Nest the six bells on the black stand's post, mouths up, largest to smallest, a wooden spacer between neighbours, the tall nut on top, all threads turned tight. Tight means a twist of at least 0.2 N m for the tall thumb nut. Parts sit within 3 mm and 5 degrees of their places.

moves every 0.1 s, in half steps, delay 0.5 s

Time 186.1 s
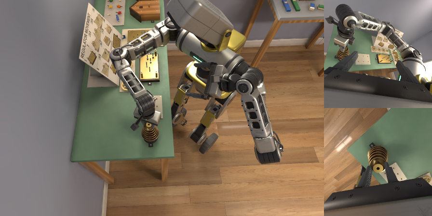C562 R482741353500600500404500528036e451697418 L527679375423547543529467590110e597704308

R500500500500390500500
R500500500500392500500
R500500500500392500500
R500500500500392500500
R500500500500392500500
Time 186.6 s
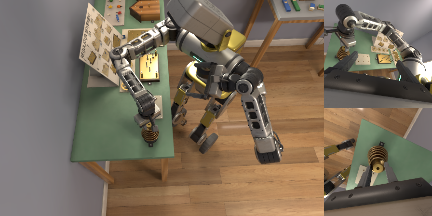C562 R482741353500600500427500432036e451696418 L527679375423547543529467590110e597704308

R500500500500392500500
R500500500500392500500
R500500500500390500500
R500500500500390500500
R500500500500392500500
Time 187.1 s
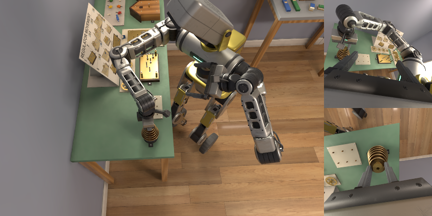C562 R482741353500600500521500402036e451695418 L527679375423547543529467590110e597704308

R500500500502392501500
R500500500502400501473
R500500500500440500500
R500500500500490500500
R500500500500546500500
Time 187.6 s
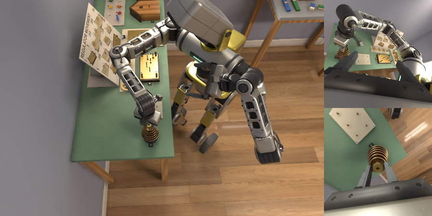C562 R482741353500600500595500469036e451695418 L527679375423547543529467590110e597704308

R500500500500588500500
R500500500500606500500
R500500500500608500500
R500500500500608500500
R500500500500608500500
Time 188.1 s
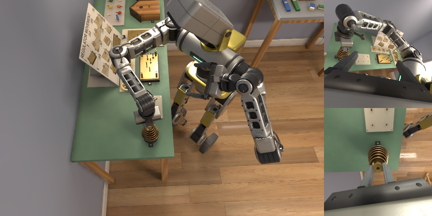C562 R482741353500600500598500518026e451694418 L527679375423547543529467590110e597704308

R500500500500608500500
R500500500500608500500
R500500500500608500500
R500500500500608500500
R500500500499608502500
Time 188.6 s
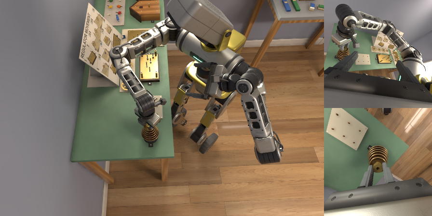C562 R482741353500600500569500427026e451694418 L527679375423547543529467590110e597704308

R500500500500608500500
R500500500500608500500e500508500
R500500500500610500500
R500500500500610500500
R500500500500608500500
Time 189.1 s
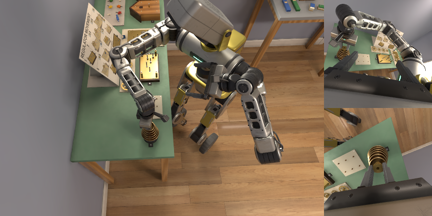C562 R482741353500600500473500404026e451695418 L527679375423547543529467590110e597704308

R500500500500608500500
R500500500500608500500
R500500500500608500500
R500500500500608500500
R500500500500608500500e504512495
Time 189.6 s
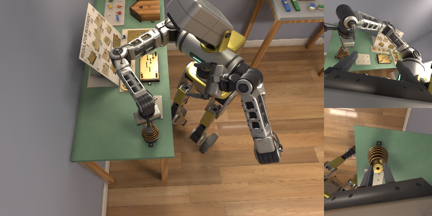C562 R482741353500600500403500474026e451696418 L527679375423547543529467590110e596704308

R500500500500608500500
R500500500500608500500
R500500500500608500500
R500500500500608500500
R500500500500608500500
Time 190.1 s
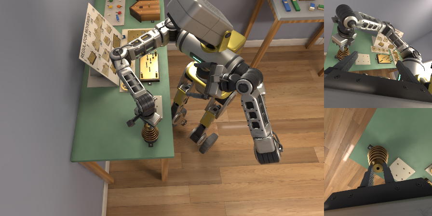C562 R482741353500600500428500569026e451697418 L527679375423547543529467590110e596704308

R500500500500608500500
R500500500500602500510
R500500500500564500500
R500500500500522500500
hold
